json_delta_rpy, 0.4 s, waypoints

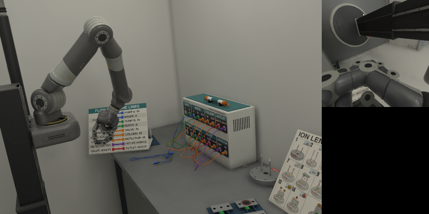R 250 91 174, -59 13 -79, -77 17 61, 0, tips 0 -21 168, 30 -49 54, 0 -8 177, -30 -50 53. Base. Camera 29 -1414 689, 36 90 -25, 91 -40 -11

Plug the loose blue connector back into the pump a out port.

{"arm": {"position": {"x": 82.9, "y": -36.6, "z": 16.5}, "rotation": {"roll": -3.8, "pitch": -16.9, "yaw": -18.5}, "thumb": {"thumb_x": 0.0, "thumb_y": 14.9, "thumb_z": -2.3}, "index": {"index_x": 0.0, "index_y": 33.9, "index_z": -26.6}, "middle": {"middle_x": 0.0, "middle_y": 2.9, "middle_z": -149.6}, "ring": {"ring_x": 0.0, "ring_y": 37.7, "ring_z": -28.6}}, "base": {"forward": -0.2, "left": 0.0, "turn_left": 0.0}}
